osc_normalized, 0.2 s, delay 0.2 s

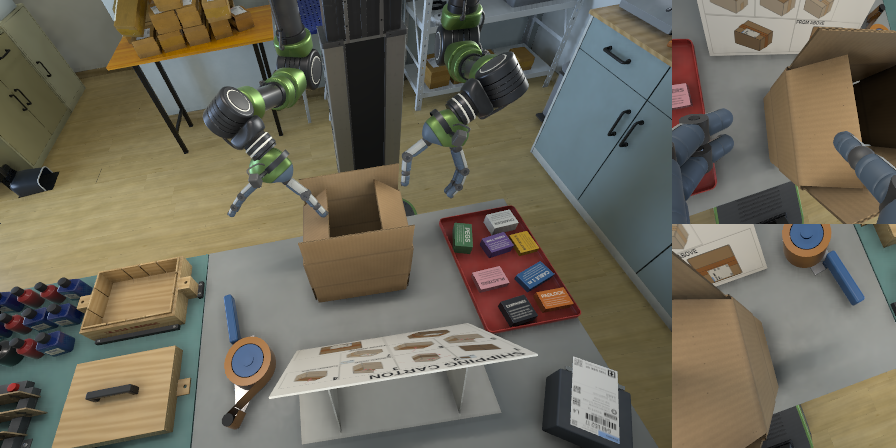R 440 -303 1040, 40 -11 -91, -27 -96 0, 126, tips 0 -103 127, 12 102 129, -12 103 128. L 451 30 1067, 42 -36 -84, -28 -93 25, 81, tips 0 50 145, 12 -49 147, -12 -49 147. Base. Camera 931 -185 1611, -61 1 -79, 15 98 -11

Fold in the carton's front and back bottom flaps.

[0.088, 0.188, 0.004, -0.009, 0.031, 0.052, -1.00, 0.000, 0.000, 0.000, 0.000, 0.000, 0.000, 0.000, 0.000, 0.000, -0.149, -0.081, 0.094, 0.243, -0.240, -0.285, -0.29, 0.000, 0.000, 0.000, 0.000, 0.000, 0.000, 0.000, 0.000, 0.000, 0.000, 0.000, 0.000]
